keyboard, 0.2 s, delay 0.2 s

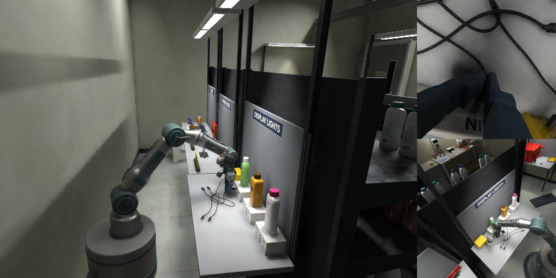R 132 752 1411, -1 99 12, -24 -12 96, 4. Base. Camera 776, 0 29 96, 100 -2 0

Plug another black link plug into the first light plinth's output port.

> r7 z15
